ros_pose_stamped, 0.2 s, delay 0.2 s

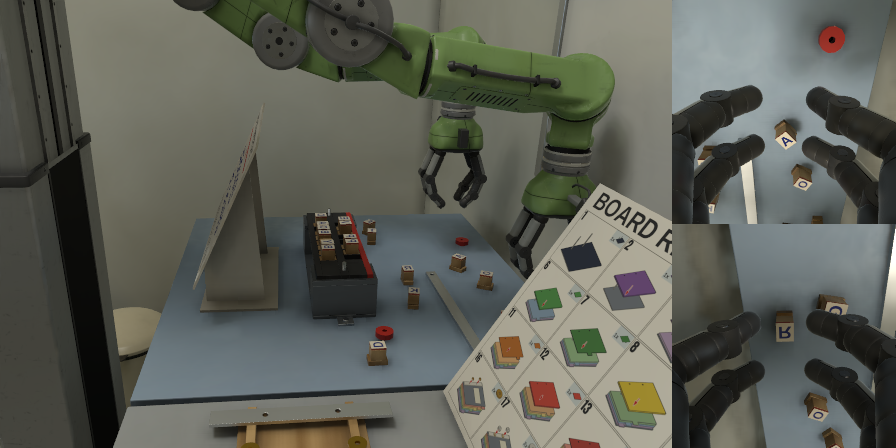R 641 -197 91, -1 -1 -100, -100 5 0, 28, tips 18 -22 147, 18 22 147, -18 22 147, -18 -22 146. L 580 78 114, 0 0 -100, 100 -1 0, 27, tips 19 21 146, 18 -22 147, -18 -21 147, -18 21 146. Base. Camera 259 -884 434, 11 93 -36, 99 -11 2
right_pose: {position: {x: 0.6406, y: -0.1974, z: 0.0910}, orientation: {x: 0.691, y: -0.723, z: 0.000, w: 0.004}}
right_gripper: {position: 0.0276}
right_thumb: {thumb_x: 0.0184, thumb_y: -0.0216, thumb_z: 0.1465}
right_index: {index_x: 0.0184, index_y: 0.0220, index_z: 0.1465}
right_middle: {middle_x: -0.0184, middle_y: 0.0218, middle_z: 0.1467}
right_ring: {ring_x: -0.0184, ring_y: -0.0217, ring_z: 0.1463}
left_pose: {position: {x: 0.5797, y: 0.0778, z: 0.1141}, orientation: {x: -0.710, y: -0.704, z: 0.001, w: 0.001}}
left_gripper: {position: 0.0268}
left_thumb: {thumb_x: 0.0187, thumb_y: 0.0211, thumb_z: 0.1465}
left_index: {index_x: 0.0184, index_y: -0.0217, index_z: 0.1468}
left_middle: {middle_x: -0.0184, middle_y: -0.0209, middle_z: 0.1468}
left_ring: {ring_x: -0.0184, ring_y: 0.0209, ring_z: 0.1462}
base: {forward: 0.0000, left: 0.0000, turn_left: 0.000}

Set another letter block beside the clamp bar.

right_pose: {position: {x: 0.6409, y: -0.1976, z: 0.0653}, orientation: {x: 0.691, y: -0.723, z: 0.000, w: 0.004}}
right_gripper: {position: 0.0280}
right_thumb: {thumb_x: 0.0184, thumb_y: -0.0214, thumb_z: 0.1464}
right_index: {index_x: 0.0184, index_y: 0.0212, index_z: 0.1465}
right_middle: {middle_x: -0.0184, middle_y: 0.0216, middle_z: 0.1467}
right_ring: {ring_x: -0.0184, ring_y: -0.0219, ring_z: 0.1464}
left_pose: {position: {x: 0.5799, y: 0.0775, z: 0.1152}, orientation: {x: -0.710, y: -0.704, z: 0.001, w: 0.000}}
left_gripper: {position: 0.0264}
left_thumb: {thumb_x: 0.0187, thumb_y: 0.0212, thumb_z: 0.1464}
left_index: {index_x: 0.0184, index_y: -0.0214, index_z: 0.1461}
left_middle: {middle_x: -0.0184, middle_y: -0.0208, middle_z: 0.1468}
left_ring: {ring_x: -0.0184, ring_y: 0.0210, ring_z: 0.1461}
